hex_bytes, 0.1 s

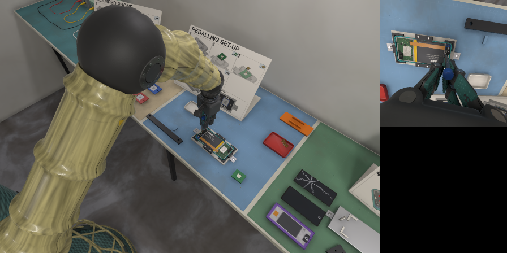R 64 761 570, -1 100 0, -60 -1 80, 8. Base. Camera 856, -1 81 58, 100 1 0

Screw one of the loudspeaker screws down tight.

8047F08008177FC8E1F08800800800
